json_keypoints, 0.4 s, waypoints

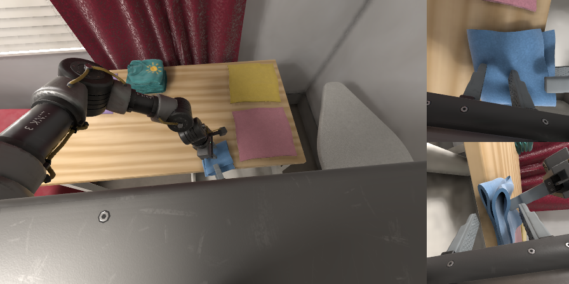R 307 -39 863, 94 23 -26, 25 6 97, 65. L 389 -34 877, -2 -34 -94, -100 7 0, 36. Base. Camera 110 -6 1616, 40 -4 -91, -9 -100 0
{"right": {"points": [194.1, -67.4, 893.8, 295.9, -42.1, 821.8, 317.2, -36.7, 903.4]}, "left": {"points": [391.8, 7.4, 990.0, 361.4, -31.8, 877.1, 417.4, -35.5, 877.3]}, "base": [0.0, 0.0, 0.000]}

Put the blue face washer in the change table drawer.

{"right": {"points": [193.9, -67.4, 894.2, 295.5, -42.2, 821.9, 317.0, -36.6, 903.5]}, "left": {"points": [376.0, 7.9, 988.0, 345.5, -31.2, 875.2, 401.5, -35.1, 875.3]}, "base": [0.1, 0.0, 0.000]}
